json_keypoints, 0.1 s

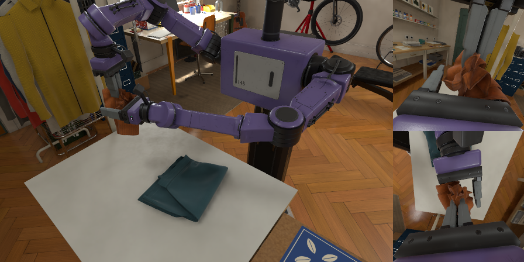R 553 -266 1205, 0 0 -100, 94 35 0, 8. L 573 -282 1158, 35 -94 0, -94 -35 0, 66. Base. Camera 904 400 1567, -58 -54 -60, -65 76 -5
{"right": {"points": [552.4, -266.4, 1324.6, 539.5, -271.1, 1204.6, 565.9, -261.2, 1204.6]}, "left": {"points": [531.2, -169.8, 1158.2, 532.6, -297.2, 1158.0, 613.1, -267.4, 1158.3]}, "base": [0.0, 0.0, 0.000]}

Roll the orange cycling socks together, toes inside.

{"right": {"points": [551.0, -268.0, 1328.4, 541.3, -272.0, 1208.2, 564.2, -263.5, 1208.6]}, "left": {"points": [531.2, -169.6, 1158.3, 532.5, -297.1, 1158.2, 613.1, -267.3, 1158.5]}}
